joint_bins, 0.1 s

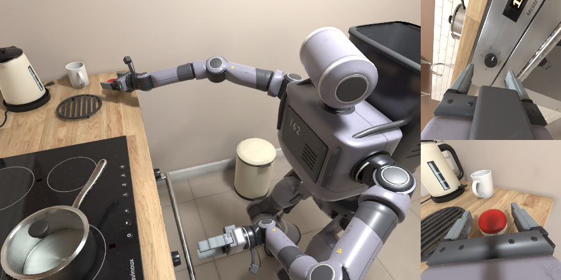R joints 99 40 -124 36 -143 39 88, 702 -639 973, 65 -72 -24, -74 -67 1, 87. L joints 77 33 -124 113 -28 -91 45, 517 154 808, 100 -1 -1, -1 -25 -97, 75. Torso joints 258. Camera 615 562 1593, -22 -73 -65, -96 29 0

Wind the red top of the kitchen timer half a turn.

131 135 128 135 126 115 123 235 128 128 128 128 128 128 128 203 128
